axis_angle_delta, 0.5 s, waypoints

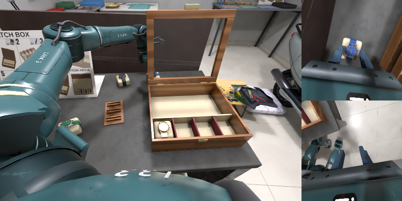R 395 -265 201, 0 -1 -100, 48 -88 1, 45. L 618 346 57, 19 -22 -96, -77 -64 0, 48. Base. Head 32 45. Camera 99 43 434, 61 37 -70, 52 -85 0

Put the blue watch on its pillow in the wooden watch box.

left position: 0.0 0.0 -0.3
base: 0.0 0.0 0.0
